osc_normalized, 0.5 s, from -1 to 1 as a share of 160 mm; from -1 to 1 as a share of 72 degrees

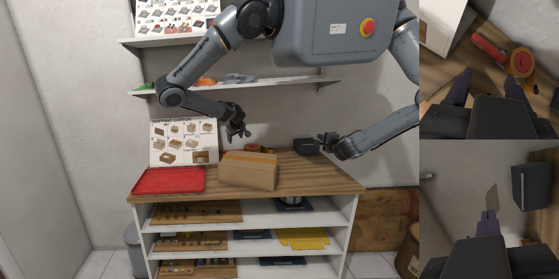R 251 -260 161, 97 -24 0, 0 0 -100, 0. L 399 171 163, 58 -15 -80, 13 -95 27, 60. Base. Camera -607 518 545, 92 -18 -34, -22 -97 -7

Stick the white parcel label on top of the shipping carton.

[0.000, 0.000, 0.000, 0.000, 0.000, 0.000, 1.00, -0.507, 0.164, 0.197, 0.092, -0.070, -0.486, -0.45, 0.000, 0.000, 0.000]
